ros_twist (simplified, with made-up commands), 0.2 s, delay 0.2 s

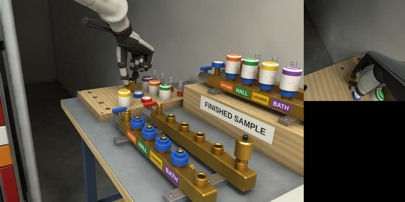R 731 99 933, -1 0 -100, 95 33 -1, 13, tips 22 41 176, 22 88 178, 9 63 95, -14 58 84, -30 58 76. Base. Camera 153 -672 1202, 62 70 -34, 75 -66 2

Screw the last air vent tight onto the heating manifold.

twist: {linear: {x: -0.014, y: -0.027, z: 0.127}, angular: {x: 0.00, y: 0.01, z: 0.04}}
gripper: {position: 0.000}
thumb: {thumb_x: 0.000, thumb_y: 0.000, thumb_z: 0.000}
index: {index_x: 0.000, index_y: 0.000, index_z: 0.000}
middle: {middle_x: 0.000, middle_y: 0.005, middle_z: -0.010}
ring: {ring_x: -0.001, ring_y: 0.002, ring_z: -0.005}
little: {little_x: -0.001, little_y: 0.002, little_z: -0.008}
cmd_vel: {linear: {x: 0.000, y: 0.000}, angular: {z: 0.00}}
